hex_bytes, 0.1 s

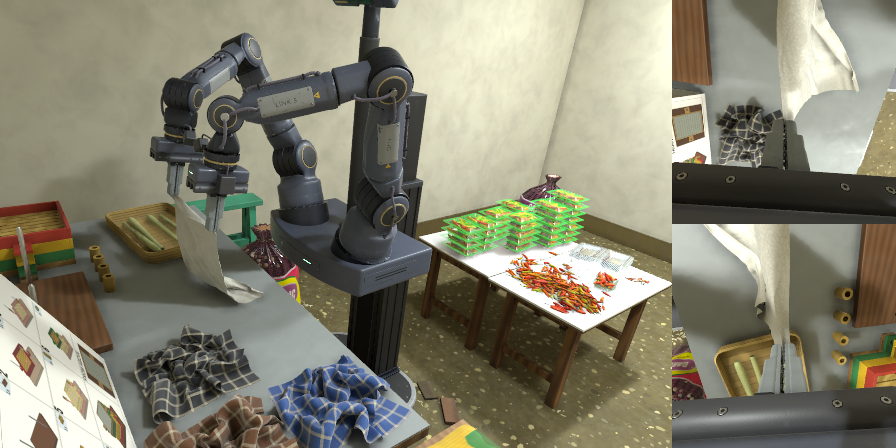R -362 394 1074, -13 99 -9, -80 -16 -58, 2. L -223 394 885, -13 99 -10, 80 16 58, 1. Base. Camera 1390, 3 39 92, 100 -7 0

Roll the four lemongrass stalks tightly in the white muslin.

8027AB75E7DC7F87EEF957FD85976182A804802F9E800800800
